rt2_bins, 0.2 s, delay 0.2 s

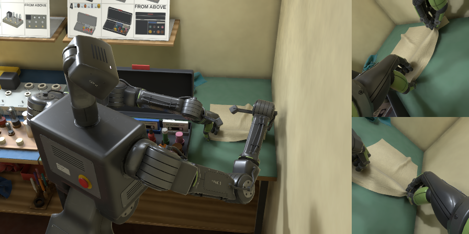R 622 -234 864, 3 1 -100, 93 38 3, 0, tips 15 45 122, 22 56 125, 5 55 124, -12 52 122, -28 54 109. L 537 -81 834, 1 0 -100, -100 2 -1, 33, tips 15 -26 123, 21 -72 125, 4 -75 125, -13 -72 122, -28 -74 109. Base. Camera -544 -718 1953, 62 46 -63, 57 -82 -4

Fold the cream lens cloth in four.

0 128 128 128 128 128 128 255 128 128 128 128 128 128 128 128 128 128 128 128 128 128 128 129 128 128 128 127 128 173 128 122 127 128 131 128 128 129 128 128 130 128 128 130 128 128 128 128
